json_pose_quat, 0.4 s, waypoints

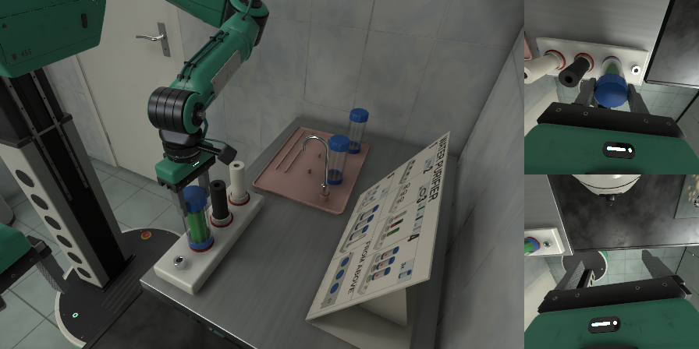R 466 -434 1064, 0 0 -100, 0 -100 0, 110. L 485 -100 977, -1 1 -100, -18 -98 0, 58. Base. Camera 798 -483 1429, -30 72 -63, 93 38 -1
{"right": {"position": [0.466, -0.434, 1.064], "rotation": [0.001, -1.000, 0.000, 0.001], "gripper": 0.110}, "left": {"position": [0.485, -0.100, 0.977], "rotation": [0.002, -0.996, 0.091, 0.006], "gripper": 0.058}, "base": [0.000, 0.000, 0.000]}

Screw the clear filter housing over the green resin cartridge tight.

{"right": {"position": [0.466, -0.433, 1.065], "rotation": [0.000, -1.000, 0.000, 0.001]}, "left": {"position": [0.484, -0.098, 0.977], "rotation": [-0.005, -0.856, 0.517, 0.003], "gripper": 0.048}}
